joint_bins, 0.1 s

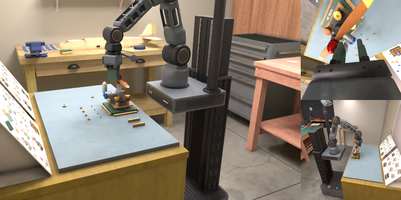R joints -10 9 119 0 52 49, 426 67 191, 0 0 -100, 62 78 0, 33. Torso joints 532. Base. Camera 851 1285 550, -42 -84 -34, -90 44 2

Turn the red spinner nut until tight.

125 125 133 128 127 131 91 128 128 128 128
